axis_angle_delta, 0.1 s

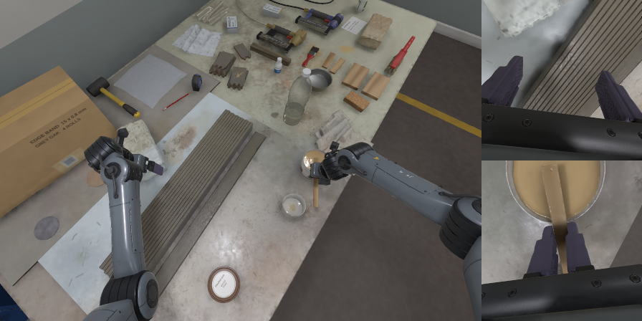R 573 -296 103, 26 -4 -96, -13 -99 0, 17. L 548 327 207, 19 -13 -97, -8 -99 12, 94. Base. Head 0 64. Camera 222 0 951, 44 0 -90, 0 -100 0

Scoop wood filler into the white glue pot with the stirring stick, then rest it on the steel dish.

right position: -0.6 0.0 0.5; rotation: -0.14 -0.99 0.00 7.2; gripper: 0.0
left position: 0.0 0.0 0.0
base: 0.0 0.0 0.0
head: 0.1 0.0
